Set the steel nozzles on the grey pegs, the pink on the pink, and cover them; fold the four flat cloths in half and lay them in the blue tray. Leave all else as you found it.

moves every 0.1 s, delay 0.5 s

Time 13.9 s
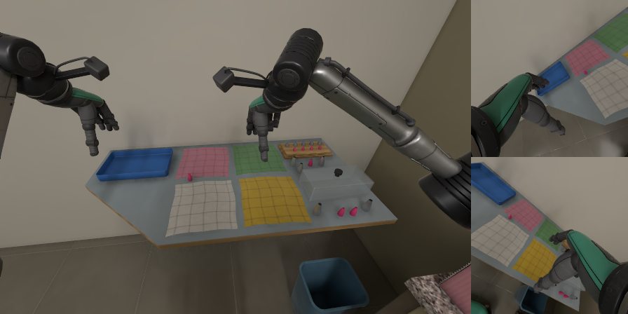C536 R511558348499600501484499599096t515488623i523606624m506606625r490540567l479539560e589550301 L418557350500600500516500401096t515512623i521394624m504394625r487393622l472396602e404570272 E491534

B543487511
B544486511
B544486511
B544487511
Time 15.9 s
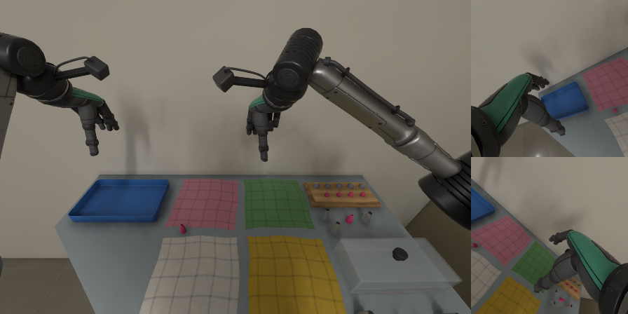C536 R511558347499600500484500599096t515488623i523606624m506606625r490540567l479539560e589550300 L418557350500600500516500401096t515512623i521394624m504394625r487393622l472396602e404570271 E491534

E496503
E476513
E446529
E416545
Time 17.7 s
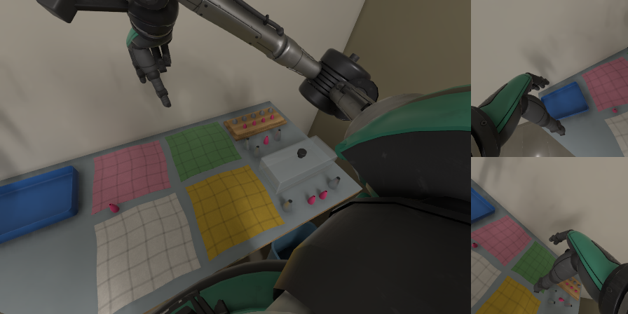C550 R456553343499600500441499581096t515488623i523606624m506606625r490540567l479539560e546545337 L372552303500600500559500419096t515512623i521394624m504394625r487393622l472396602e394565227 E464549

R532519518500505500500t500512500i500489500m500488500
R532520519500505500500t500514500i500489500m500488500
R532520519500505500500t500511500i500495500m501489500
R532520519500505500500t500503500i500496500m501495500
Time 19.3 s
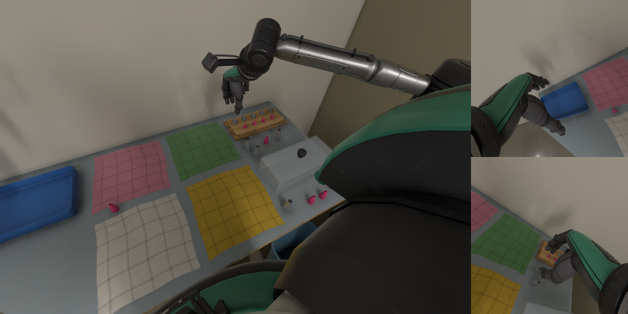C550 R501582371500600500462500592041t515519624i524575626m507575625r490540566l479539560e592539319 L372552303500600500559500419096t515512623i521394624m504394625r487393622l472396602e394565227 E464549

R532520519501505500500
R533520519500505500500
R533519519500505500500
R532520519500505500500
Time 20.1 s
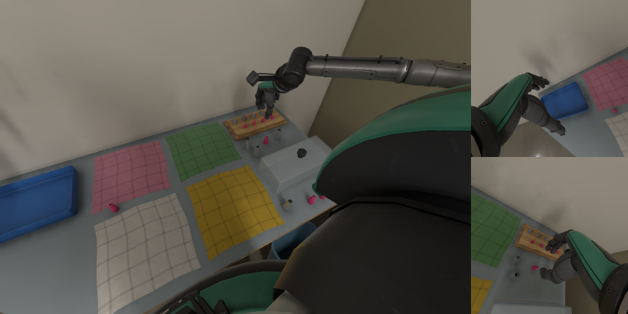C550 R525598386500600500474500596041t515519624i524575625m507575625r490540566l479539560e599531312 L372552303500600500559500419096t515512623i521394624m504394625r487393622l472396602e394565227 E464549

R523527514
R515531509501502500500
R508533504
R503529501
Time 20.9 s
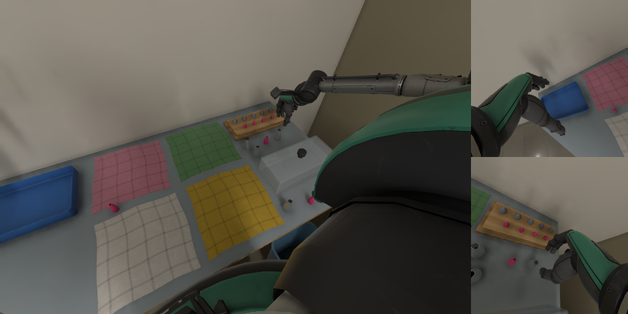C550 R546620399500600500485500599041t515519624i524575625m507575625r490540566l479539560e598535313 L372552303500600500559500419096t515512623i521394624m504394625r487393622l472396602e394565227 E464549

hold
hold
hold
R499499500
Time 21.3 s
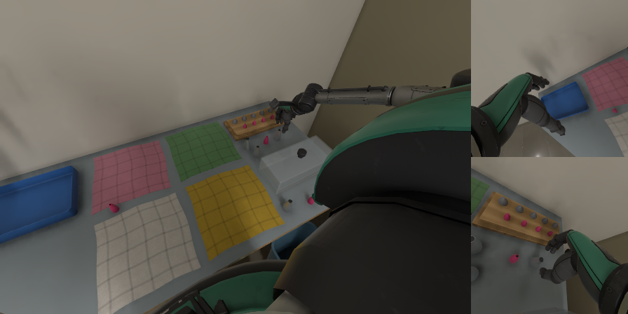C550 R546625399500600500485500599041t515519624i524575625m507575625r490540566l479539560e597538314 L372552303500600500559500419096t515512623i521394624m504394625r487393622l472396602e394565227 E464549

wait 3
R500503500
R500507500
R499512499
R499514499500499500500
R499517500
R499518500
R499518499
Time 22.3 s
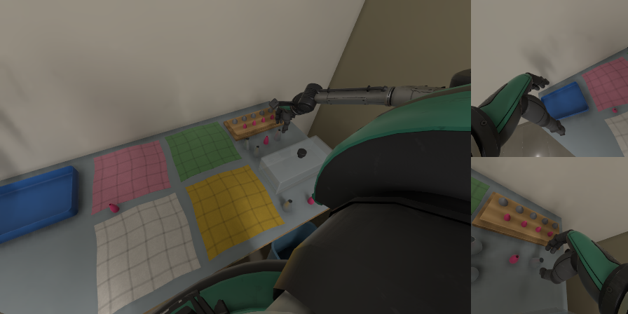C550 R546626399500600500485500599041t515519624i524575625m507575625r490540566l479539560e597538314 L372552303500600500559500419096t515512623i521394624m504394625r487393622l472396602e394565227 E464549

R499516499
R500513500
R500509500
R500505500
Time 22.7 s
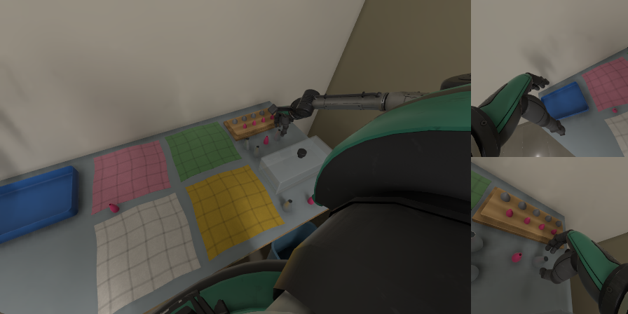C550 R546631399500600500484500599041t515519624i524575625m507575625r490540566l479539560e596542315 L372552303500600500559500419096t515512623i521394624m504394625r487393622l472396602e394565227 E464549

hold
hold
hold
Rt500505500i500495500m500495500
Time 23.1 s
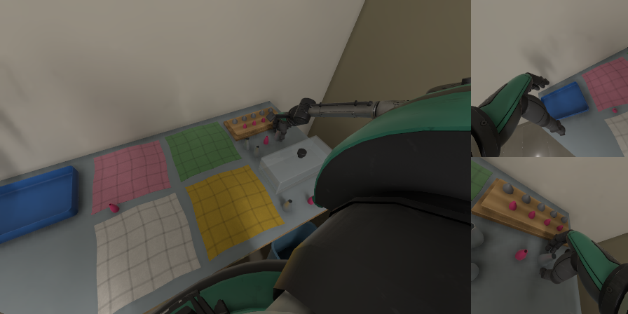C550 R545638398500600500484500599041t515519624i524575625m507575625r490540566l479539560e594546315 L372552303500600500559500419096t515512623i521394624m504394625r487393622l472396602e394565227 E464549

hold
Rt500505500i500495500m500495500
Rt500504500i500495500m500495500
Rt500503500i500495500m500495500
Rt500503500i500495500m500495500
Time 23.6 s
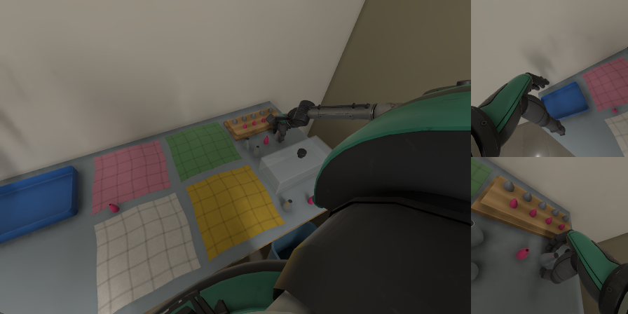C550 R545639398500600500485500599039t515520624i524574625m507574625r490540566l479539560e593547316 L372552303500600500559500419096t515512623i521394624m504394625r487393622l472396602e394565227 E464549

Rt500504500i500495500m500495500
Rt500499500i500499500m500495500
Rt500501500i500498500m500499500
Rt500507499i499496499m500498499r500500499l500500499
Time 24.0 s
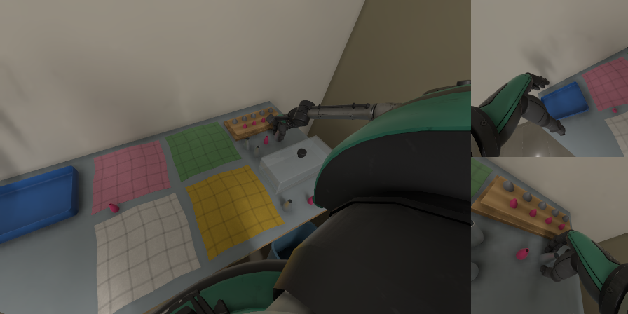C550 R545639398500600500485500599027t515525624i524567626m506567625r490540566l479539560e593547316 L372552303500600500559500419096t515512623i521394624m504394625r487393622l472396602e394565227 E464549

Rt501511497i499495498m500498498r500500497l501500497
Rm500497498
Rt501510498i500494499m500496499r500500497l501500497
Rr500500497l500500497
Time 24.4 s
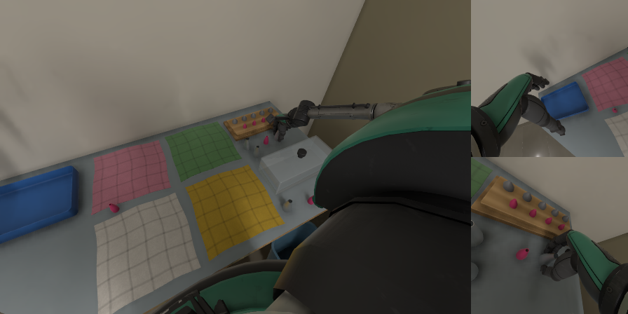C550 R545639399500600500485500599024t515525625i524565626m507563626r490540566l479539560e593547316 L372552303500600500559500419096t515512623i521394624m504394625r487393622l472396602e394565227 E464549

Rm499495499r500500497
Rr500500497l500500498
Rr500500497l500501498
R500499500
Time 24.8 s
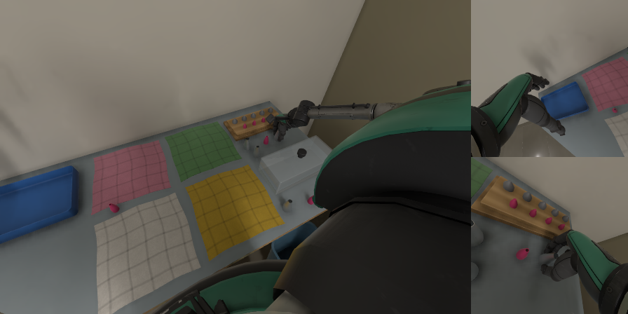C550 R545639398500600500485500599022t515527624i524565625m507564625r490540563l479539557e593547316 L372552303500600500559500419096t515512623i521394624m504394625r487393622l472396602e394565227 E464549

R500494500
R500487500t501510498m500497499r499501498l500501498
R500479500
R500474500
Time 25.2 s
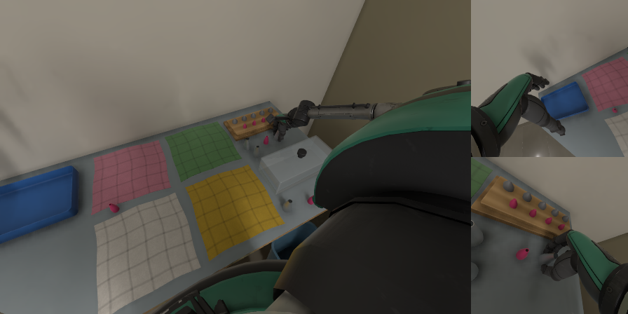C550 R545639399500600500485500599022t515527624i525564626m506563625r491540559l479540554e593547316 L372552303500600500559500419096t515512623i521394624m504394625r487393622l472396602e394565227 E464549

R499471503i498493498r500502499l500501499
R499471508499500500500
R499478517
R498487526
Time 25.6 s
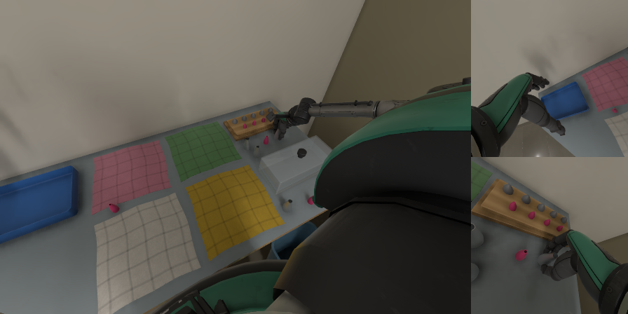C550 R545635398500600500485500599021t515527624i525564626m506562625r490540557l478541552e595544315 L372552303500600500559500419096t515512623i521394624m504394625r487393622l472396602e394565227 E464549

R497495531e484516512
R497497533
R497499533
R498500533
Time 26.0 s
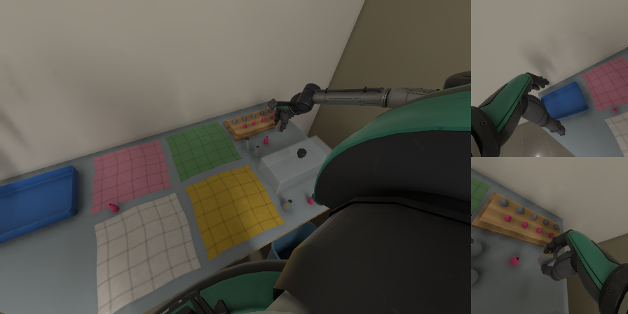C550 R545624402500600500485500599021t515527625i524564626m506562625r490542556l478542551e596540315 L372552303500600500559500419096t515512623i521394624m504394625r487393622l472396602e394565227 E464549

R498499533501501500500
R498499534
R498499534
R498500533
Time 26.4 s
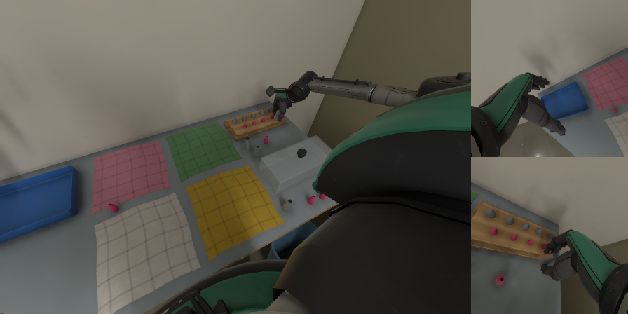C550 R544623413500600499484501599021t515527625i524564626m506562625r490542556l478542551e590545319 L372552303500600500559500419096t515512623i521394624m504394625r487393622l472396602e394565227 E464549

R499500528
R500501524
R500501519
R499502510
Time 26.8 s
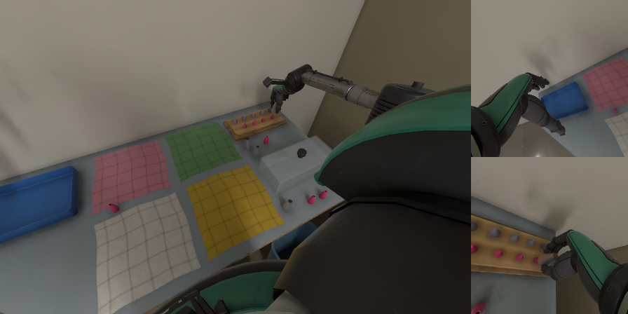C550 R543623428499600499485501599021t515527625i524564626m506562625r490542556l478542551e574554327 L372552303500600500559500419096t515512623i521394624m504394625r487393622l472396602e394565227 E464549

R499503502e472492505
R502503500e487497501
R501501500501500499500e492498501
Re498499500
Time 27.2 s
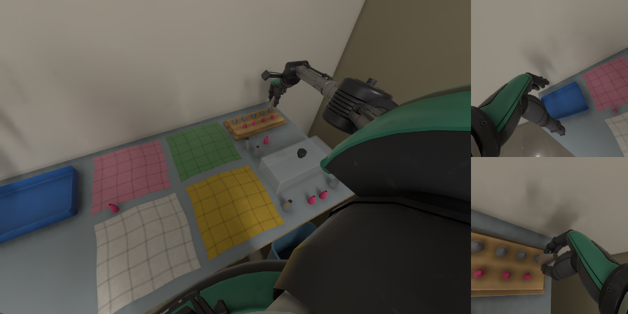C550 R542623438499600499485501599021t515527625i524564626m506562625r490542556l478542551e553553334 L372552303500600500559500419096t515512623i521394624m504394625r487393622l472396602e394565227 E464549

hold
hold
hold
Re494498501 L500500500
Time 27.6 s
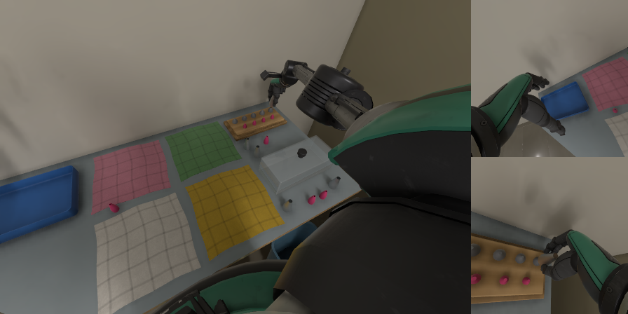C550 R542624439500600499484501599021t515527625i524564626m506562625r490542556l478542551e545551335 L372552303500600500559500419096t515512623i521394624m504394625r487393622l472396602e394565227 E464549

Re488495503 L500502500
R500499501e488496503 L500504500
R499500501e494500502 L500505500
Re498501501
hold
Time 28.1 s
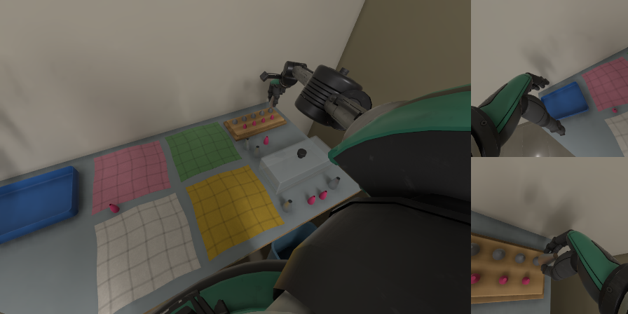C550 R542624439500600500484501599021t515527625i524564626m506562625r490542556l478542551e545551335 L372553303500600500559500419096t515512623i521394624m504394625r487393622l472396602e394565227 E464549

hold
hold
L500500499
hold
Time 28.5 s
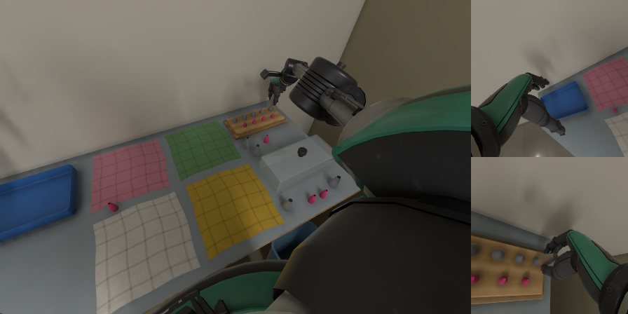C550 R542623439500600500484501599021t515527625i524564626m506562625r490542556l478542551e542548336 L372552303500600500559500419096t515512623i521394624m504394625r487393622l472396602e395565227 E464549

hold
R500499501
R501496502500501501500
R501492503500502501500
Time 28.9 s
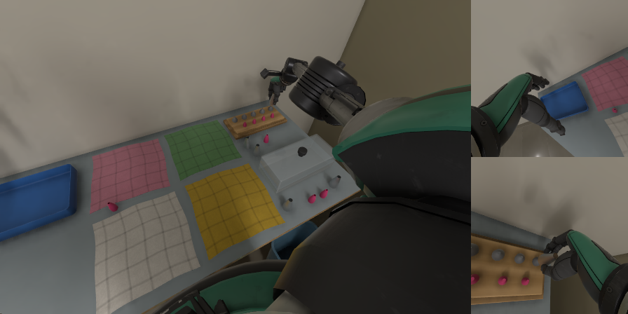C550 R542622439500600500484500599021t515527625i524564626m506562625r490542556l478542551e542548336 L372552303500600500559500419096t515512623i521394624m504394625r487393622l472396602e394565227 E464549

R501488504500502501500e518503499
R499486504500502501500e528506497
R500486501500503500500e532507495
R498486498
R499485496500502500500
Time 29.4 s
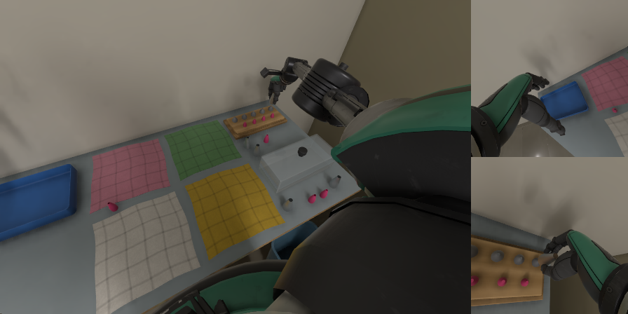C550 R542621439499600500486500599021t515527625i524564626m506562625r490542556l478542551e544549336 L372552303500600500559500419096t515512623i521394624m504394625r487393622l472396602e394565227 E464549

R499489494500502500500
R498492495500502500500
R499496496
hold
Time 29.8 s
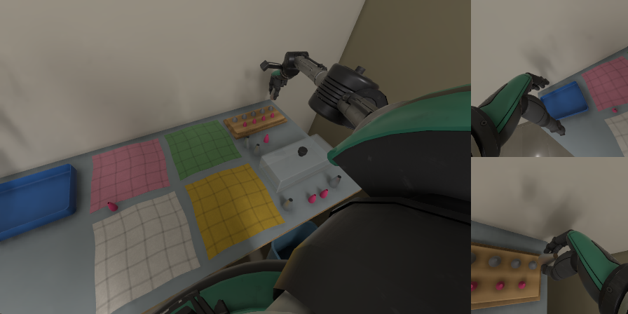C550 R542616440499600500489500599021t515527625i524564626m506562625r490542556l478542551e552550335 L372552303500600500559500419096t515512623i521394624m504394625r487393622l472396602e394565227 E464549

hold
R499499500500500500500
hold
hold
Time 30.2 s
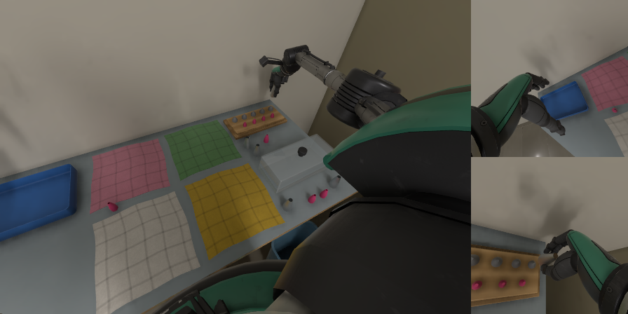C550 R541612439500600500492500600021t515527625i524564626m506562625r490542556l478542551e562551332 L372552303500600500559500419096t515512623i521394624m504394625r487393622l472396602e394565227 E464549

R500499500 L500501500
Re503504500 L500505500e500506501
R500499500e506507500 L500509500e500511502
Re509511500 L500514500e499516503
